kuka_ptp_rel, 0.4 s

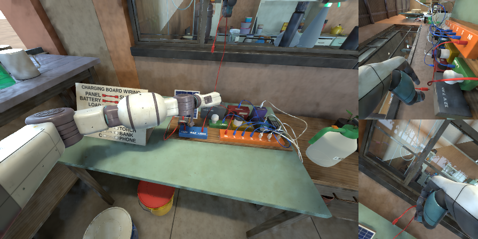R joints 137 30 -79 82 59 -78 52, 923 -82 553, 30 -1 -95, 95 1 30, 0, tips 24 48 134, 28 64 136, 9 56 80. L joints 99 33 -83 99 5 -24 17, 878 -85 177, 85 -13 -50, -8 93 -37, 13, tips 23 -33 154, 23 -80 155, 9 -54 93. Torso joints 406. Base. Camera 230 12 585, 75 10 -66, 14 -99 0

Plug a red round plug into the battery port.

R: PTP_REL {A1 2.91, A2 -1.53, A3 1.09, A4 -0.13, A5 1.74, A6 -3.37, A7 0.25}
L: PTP_REL {A1 14.66, A2 0.45, A3 -8.15, A4 3.02, A5 25.45, A6 -7.19, A7 -10.93}
L: GRIP(11.0)
